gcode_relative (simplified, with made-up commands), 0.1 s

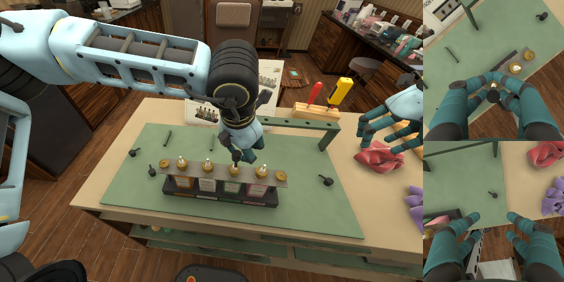R 441 -352 257, 0 0 -100, -16 -99 0, 43, tips 18 -30 131, 19 30 131, -19 30 131, -19 -30 131. L 397 -34 233, 26 -19 -95, -64 -77 -2, 0, tips 19 5 128, 19 -5 128, -19 -17 131, -19 17 130. Base. Camera 132 9 546, 66 9 -74, 13 -99 0

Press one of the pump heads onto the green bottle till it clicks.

T1 G91 G1 X0.0 Y0.0 Z0.0 A0.0 B0.0 C0.0 S43.3
T2 G91 G1 X0.0 Y0.0 Z0.0 A-0.2 B-2.2 C0.0 S0.0
